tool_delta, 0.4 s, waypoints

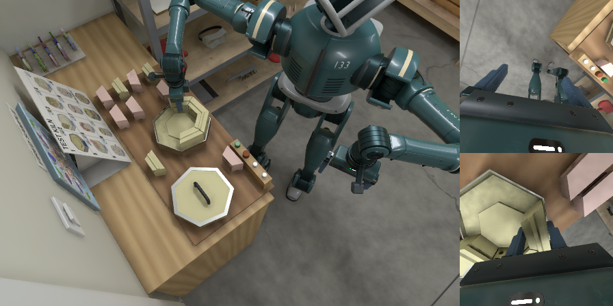R -179 964 716, 0 100 0, -7 0 100, 43. L 333 797 332, 0 100 0, -88 0 48, 110. Base. Camera 1872, 1 89 46, 100 -2 0

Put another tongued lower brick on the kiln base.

R500500497500500500508 L500500500 B500500500
